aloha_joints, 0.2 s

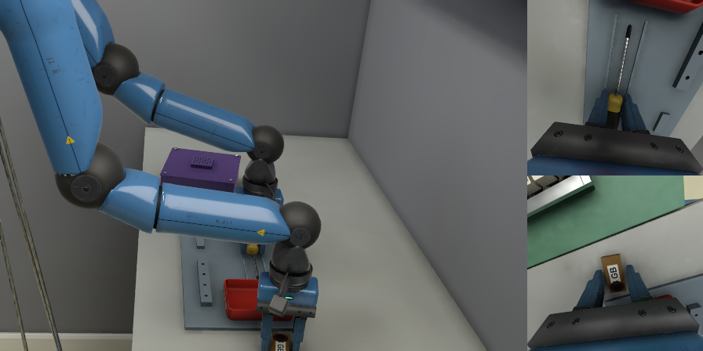R joints 15 9 75 0 -84 -81, 474 -319 14, 1 0 -100, -92 40 -1, 40. L joints -28 29 48 0 -77 105, 530 -26 29, 0 0 -100, -97 24 0, 26. Torso joints 842. Base. Camera 28 -1185 735, 37 84 -40, 93 -36 11
[-0.494, 0.513, 0.838, -0.004, -1.352, 1.828, 0.28, 0.259, 0.160, 1.315, 0.004, -1.470, -1.422, 0.43, 0.842, 0.000, 0.000, 0.000]

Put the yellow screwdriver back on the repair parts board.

[-0.493, 0.513, 0.831, -0.005, -1.346, 1.827, 0.39, 0.259, 0.161, 1.316, 0.004, -1.471, -1.422, 0.00, 0.842, 0.000, 0.000, 0.000]
